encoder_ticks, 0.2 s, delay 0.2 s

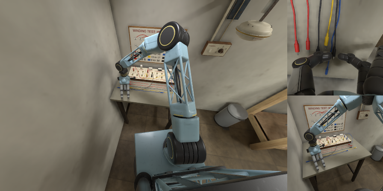R joints 4 51 42 98 -38 51 -120, 673 296 21, -7 1 -100, -99 10 7, 15, tips 0 -21 157, 30 124 158, 0 18 159, -30 125 157. Torso joints 445. Base. Camera 13 195 787, 58 -7 -81, -12 -99 0
2091,2625,2520,3159,1614,2627,680,15,0,-21,157,30,124,158,0,18,159,-30,125,157,445,0,0,2048

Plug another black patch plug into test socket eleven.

2086,2635,2511,3161,1605,2612,686,14,0,-19,157,30,124,157,0,18,160,-30,122,159,446,0,0,2048
